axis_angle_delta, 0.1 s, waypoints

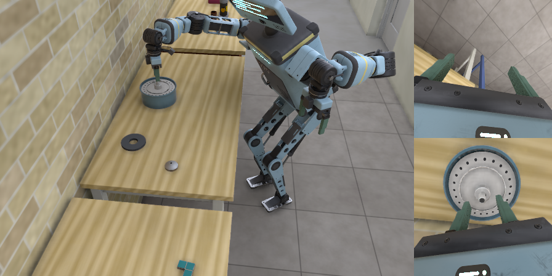R 659 -183 140, 0 1 -100, 17 99 1, 51. L 288 557 256, 0 0 -100, 0 100 0, 110. Base. Camera 1069 1379 1081, -31 -70 -65, -91 40 0

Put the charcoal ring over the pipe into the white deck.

right position: 0.0 -0.1 1.5; rotation: 0.42 0.83 -0.38 0.1
left position: 0.0 0.0 0.0
base: 0.0 0.0 0.0
